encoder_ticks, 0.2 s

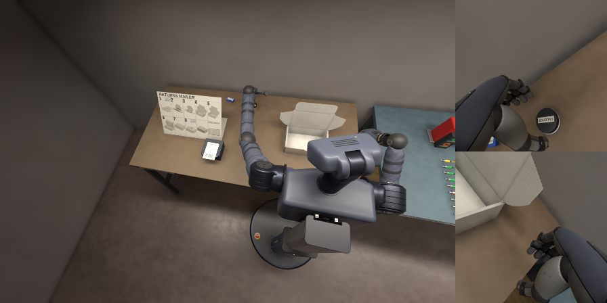R joints 12 27 7 128 41 -102 -4, 455 -274 977, 0 0 -100, 93 37 0, 47, tips 15 16 124, 21 78 125, 4 78 125, -13 78 122, -27 80 109. L joints 51 20 -7 53 23 -66 -7, 732 370 910, 1 0 -100, -100 -1 -1, 70, tips 15 -4 124, 21 -89 125, 4 -89 125, -12 -90 121, -27 -91 108. Torso joints 732. Base. Camera -222 221 2022, 42 19 -89, 23 -97 -10
2188,2354,2131,3507,2518,892,2007,47,15,16,124,21,78,125,4,78,125,-13,78,122,-27,80,109,2625,2281,1972,2645,2312,1296,1967,70,15,-4,124,21,-89,125,4,-89,125,-12,-90,121,-27,-91,108,732,0,0,2048

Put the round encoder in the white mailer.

2188,2354,2131,3507,2518,893,2006,47,15,16,124,21,78,125,4,78,125,-13,78,122,-27,80,109,2619,2273,1970,2607,2311,1336,1954,59,15,-10,124,21,-86,125,4,-87,125,-12,-88,121,-27,-90,109,732,0,0,2048
